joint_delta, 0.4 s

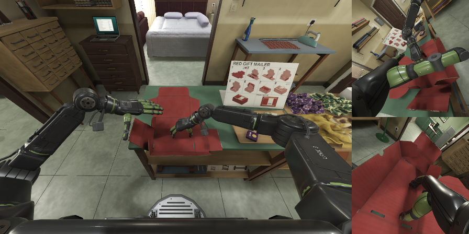R joints 70 31 -93 85 101 -45 -47, 466 -34 816, 1 1 -100, 2 100 1, 85, tips 15 -3 124, 24 97 125, 7 97 125, -9 40 66, -21 39 59. L joints 38 51 -31 117 84 -69 -28, 438 157 981, 16 -14 -98, -32 93 -18, 96, tips 122 -1 31, 27 -144 96, 4 -153 102, -18 -145 98, -38 -123 85. Torso joints 434. Base. Head 0 49. Camera 99 2 1401, 66 0 -75, 0 -100 0

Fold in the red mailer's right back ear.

R488499499492504503488485t502506501i500500500m500500500r500500500l500500500 L597383384436461398442500t500501501m501500500r500500500 B500500500
